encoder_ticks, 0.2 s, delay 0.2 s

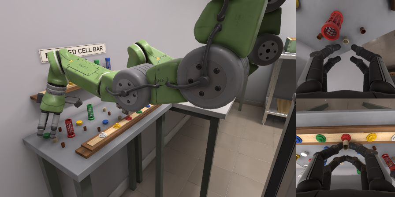R joints -32 -11 43 86 126 125 74, 487 -1 868, 34 0 -94, -1 100 0, 9, tips 19 -11 145, 18 13 146, -18 4 143, -18 -4 143. L joints 0 6 54 42 18 -108 -4, 621 265 852, 21 28 -94, -80 60 0, 25, tips 18 21 146, 18 -21 147, -18 -21 147, -18 21 147. Torso joints 697. Base. Camera 29 509 1191, 51 -77 -38, -83 -55 -1
1689,1922,2539,3023,3479,3469,2887,9,19,-11,145,18,13,146,-18,4,143,-18,-4,143,2045,2113,2665,2522,2257,819,2008,25,18,21,146,18,-21,147,-18,-21,147,-18,21,147,697,0,0,2048

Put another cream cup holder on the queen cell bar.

1688,1924,2536,3021,3481,3466,2890,0,19,24,120,18,-37,104,-18,-36,108,-18,36,108,2043,2120,2633,2515,2235,862,1998,26,18,21,146,18,-21,146,-18,-21,147,-18,21,147,697,0,0,2048
